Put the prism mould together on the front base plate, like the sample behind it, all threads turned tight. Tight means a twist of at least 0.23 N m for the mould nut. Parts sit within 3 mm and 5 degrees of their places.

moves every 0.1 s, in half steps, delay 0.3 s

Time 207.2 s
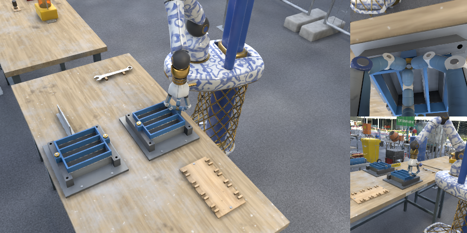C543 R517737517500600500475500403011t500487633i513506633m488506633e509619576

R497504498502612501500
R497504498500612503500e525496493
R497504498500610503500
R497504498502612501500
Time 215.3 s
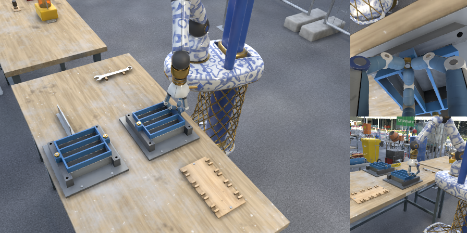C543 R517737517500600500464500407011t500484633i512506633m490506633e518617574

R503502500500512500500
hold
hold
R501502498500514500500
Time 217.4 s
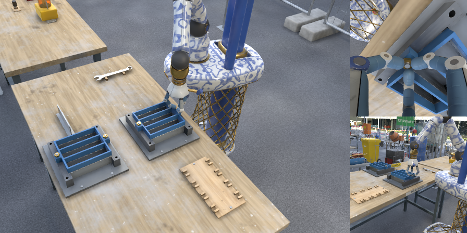C543 R517737517500600500430500428013t500483633i512507633m489507633e521616573

Rt500496500m493504500
Rt500499500
Rm499500500
hold
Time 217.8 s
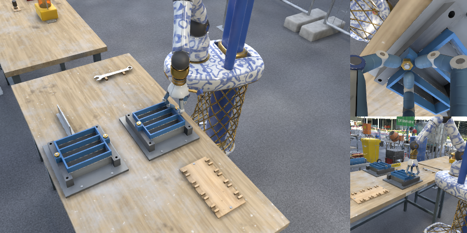C543 R517737517500600500430500428027t500477633i518510633m482511633e521616573

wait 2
R502474501t500495500i504503500m496502500
R502448501499500502500t500490501i509506501m491505501
R500434503493492503500t500487506i513508508m487508508
R500430503488482504500t500487510i512507510m488507510
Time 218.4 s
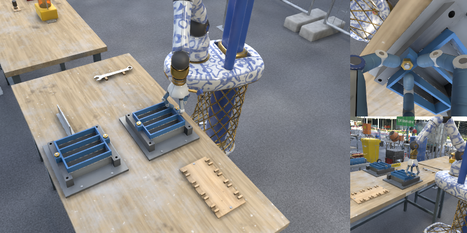C543 R517737517500600500430500428030t500477633i520511633m480512633e521616573

R500442503485478504500
R500458503484474506500
R500468503483472507500t500497502
R499470504481474509500t500499500
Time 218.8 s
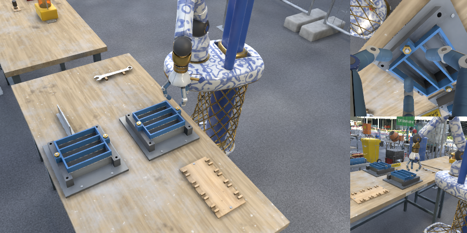C543 R517722517498600493437493423062t500462641i534520642m466520641e525610583

R499470504480474511500t500501499
R500470503483476510500t500500499
R499476502487482508500t500499500
R500484500491488506500
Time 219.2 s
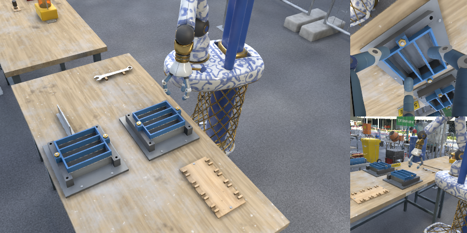C543 R517715517495598479455479413066t500459644i536521643m464521643e531606594

R500492500
R500498500500498500500
R500500500
hold
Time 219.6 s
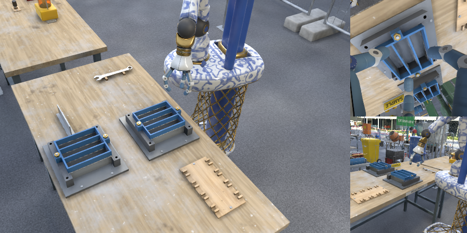C543 R517710518492595469467469411066t500459643i536521643m464521643e536604602

hold
hold
hold
hold
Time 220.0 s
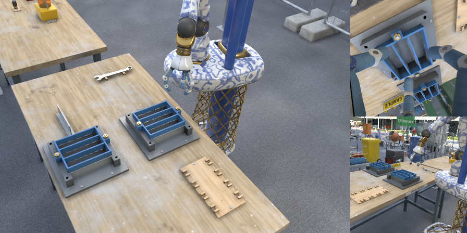C543 R517710518493595469467469411066t500458643i536521643m464521643e536603602

hold
hold
hold
hold
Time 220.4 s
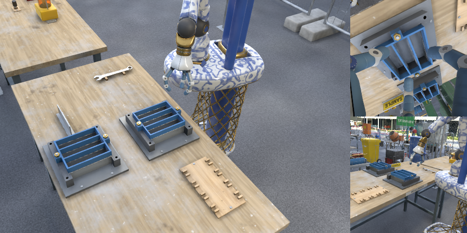C543 R517710518493595470467469411066t500458643i536521643m464521643e536603602

hold
hold
hold
hold
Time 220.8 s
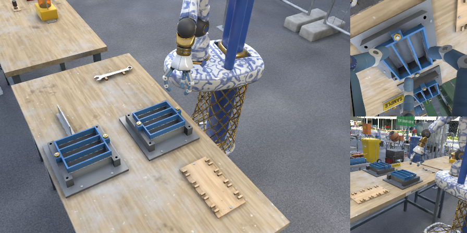C543 R517710518493595470467469411066t500458643i536521643m464521643e536603602

done
